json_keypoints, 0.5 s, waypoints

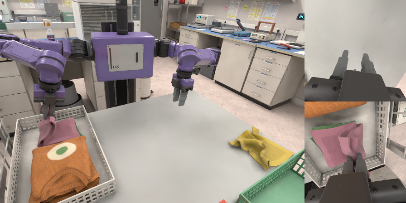R 423 -373 913, -7 -26 -96, 17 -95 25, 10. L 462 171 915, 0 -5 -100, -99 -17 1, 33. Base. Camera 1070 -202 1319, -80 32 -51, 34 94 5
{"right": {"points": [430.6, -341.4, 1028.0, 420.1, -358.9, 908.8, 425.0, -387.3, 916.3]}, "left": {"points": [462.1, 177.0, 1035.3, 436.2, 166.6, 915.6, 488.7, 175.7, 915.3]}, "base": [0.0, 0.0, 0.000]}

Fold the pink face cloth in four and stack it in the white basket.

{"right": {"points": [419.7, -292.5, 998.3, 415.5, -333.9, 885.0, 418.7, -357.2, 896.4]}, "left": {"points": [462.4, 177.2, 1035.1, 436.5, 166.7, 915.4, 489.0, 175.8, 915.1]}, "base": [0.0, 0.0, 0.001]}
